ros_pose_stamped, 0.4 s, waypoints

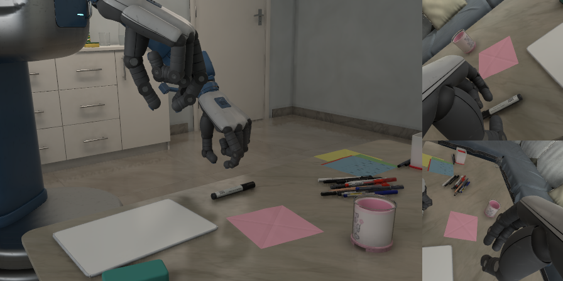R 608 -499 784, -4 16 -99, 96 27 0, 18, tips 22 48 175, 33 88 177, 9 87 177, -14 57 92, -31 56 83. L 643 -160 551, -1 1 -100, -77 64 1, 18, tips 24 -38 154, 24 -94 156, 9 -62 105, -14 -57 94, -30 -55 85. Camera 825 -1174 898, -19 95 -26, 98 19 -2
right_pose: {position: {x: 0.6078, y: -0.4986, z: 0.7844}, orientation: {x: -0.602, y: -0.794, z: -0.050, w: 0.065}}
right_gripper: {position: 0.0184}
right_thumb: {thumb_x: 0.0221, thumb_y: 0.0477, thumb_z: 0.1751}
right_index: {index_x: 0.0331, index_y: 0.0875, index_z: 0.1771}
right_middle: {middle_x: 0.0087, middle_y: 0.0873, middle_z: 0.1770}
right_ring: {ring_x: -0.0142, ring_y: 0.0574, ring_z: 0.0916}
right_little: {little_x: -0.0305, little_y: 0.0559, little_z: 0.0828}
left_pose: {position: {x: 0.6434, y: -0.1604, z: 0.5511}, orientation: {x: 0.426, y: -0.905, z: -0.005, w: 0.002}}
left_gripper: {position: 0.0182}
left_thumb: {thumb_x: 0.0243, thumb_y: -0.0384, thumb_z: 0.1542}
left_index: {index_x: 0.0242, index_y: -0.0941, index_z: 0.1563}
left_middle: {middle_x: 0.0088, middle_y: -0.0617, middle_z: 0.1055}
left_ring: {ring_x: -0.0138, ring_y: -0.0574, ring_z: 0.0937}
left_little: {little_x: -0.0300, little_y: -0.0552, little_z: 0.0845}

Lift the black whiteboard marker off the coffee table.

right_pose: {position: {x: 0.6105, y: -0.4968, z: 0.7818}, orientation: {x: -0.594, y: -0.799, z: -0.054, w: 0.072}}
right_gripper: {position: 0.0266}
right_thumb: {thumb_x: 0.0210, thumb_y: 0.0423, thumb_z: 0.1769}
right_index: {index_x: 0.0333, index_y: 0.0899, index_z: 0.1785}
right_middle: {middle_x: 0.0090, middle_y: 0.0898, middle_z: 0.1783}
right_ring: {ring_x: -0.0141, ring_y: 0.0568, ring_z: 0.0938}
right_little: {little_x: -0.0300, little_y: 0.0553, little_z: 0.0849}
left_pose: {position: {x: 0.6386, y: -0.1784, z: 0.5107}, orientation: {x: 0.412, y: -0.911, z: -0.001, w: 0.004}}
left_gripper: {position: 0.0179}
left_thumb: {thumb_x: 0.0245, thumb_y: -0.0388, thumb_z: 0.1541}
left_index: {index_x: 0.0240, index_y: -0.0939, index_z: 0.1565}
left_middle: {middle_x: 0.0087, middle_y: -0.0618, middle_z: 0.1063}
left_ring: {ring_x: -0.0139, ring_y: -0.0575, ring_z: 0.0938}
left_little: {little_x: -0.0303, little_y: -0.0551, little_z: 0.0840}
